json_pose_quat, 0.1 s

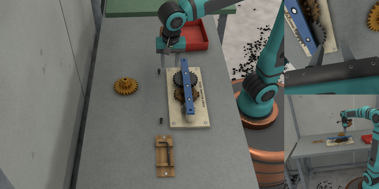R 515 226 110, 0 0 -100, 99 13 0, 44. Camera 469 1198 971, 11 -67 -73, -99 -13 -4
{"arm": {"position": [0.515, 0.226, 0.110], "rotation": [0.003, 0.661, 0.751, 0.000], "gripper": 0.044}}

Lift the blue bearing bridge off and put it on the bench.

{"arm": {"position": [0.464, 0.278, 0.109], "rotation": [0.000, 0.661, 0.751, 0.001]}}
